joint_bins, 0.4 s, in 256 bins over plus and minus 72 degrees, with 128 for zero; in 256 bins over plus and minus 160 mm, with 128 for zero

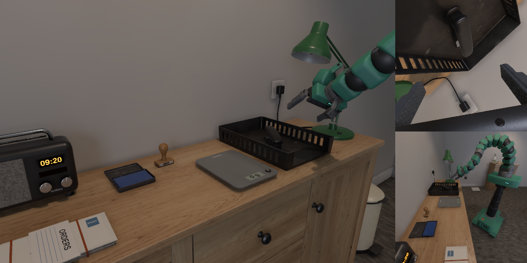R joints 23 12 30 30 -157 17 151, 525 -442 160, 46 -64 -62, 88 25 39, 110. Torso joints 377. Camera 718 493 388, 18 -93 -32, -98 -18 -1

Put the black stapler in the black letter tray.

done
